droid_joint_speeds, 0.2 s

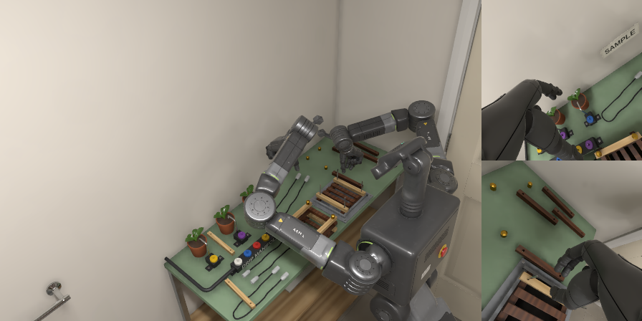R joints 109 54 -111 109 81 -103 141, 428 -323 110, -2 16 -99, 2 -99 -16, 23, tips 15 28 125, 24 66 125, 6 66 126, -10 40 66, -22 39 59. L joints 109 15 -73 92 71 -102 72, 485 -4 328, 0 0 -100, -100 0 0, 96, tips 15 12 123, 23 -106 124, 6 -106 125, -10 -40 66, -21 -39 60. Torso joints 313. Base. Camera -375 939 1391, 59 -51 -63, -71 -70 -10

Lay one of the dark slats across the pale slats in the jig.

[-0.12, 0.17, 0.02, -0.49, -0.14, 0.31, -0.52, 0.76, 0.000, 0.000, 0.000, 0.000, 0.000, 0.000, 0.000, 0.000, 0.000, 0.000, 0.000, 0.000, 0.000, 0.000, 0.000, 0.00, -0.01, 0.00, -0.01, 0.00, 0.00, -0.01, 0.00, 0.000, 0.000, 0.000, 0.000, 0.000, 0.000, 0.000, 0.000, 0.000, 0.000, 0.000, 0.000, 0.000, 0.000, 0.000, -0.001, 0.000, 0.000, 0.00]
